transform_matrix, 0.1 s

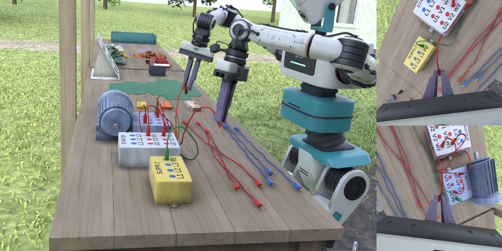R 507 -198 1028, 21 -3 -98, 80 -57 19, 11. L 550 240 1030, 19 5 -98, -79 -58 -18, 12. Base. Camera 1062 1375 1369, -33 -90 -29, -94 32 7
right matrix: 0.565 0.799 0.205 0.507 0.820 -0.571 -0.033 -0.198 0.091 0.187 -0.978 1.028; gripper: 0.011
left matrix: 0.579 -0.793 0.188 0.550 -0.812 -0.581 0.049 0.240 0.070 -0.181 -0.981 1.030; gripper: 0.012
base: 0.000 0.000 0.000

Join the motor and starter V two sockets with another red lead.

right matrix: 0.616 0.721 0.317 0.553 0.730 -0.674 0.112 -0.219 0.295 0.163 -0.942 1.038; gripper: 0.000
left matrix: 0.628 -0.718 0.301 0.577 -0.727 -0.679 -0.103 0.179 0.278 -0.154 -0.948 1.037; gripper: 0.000
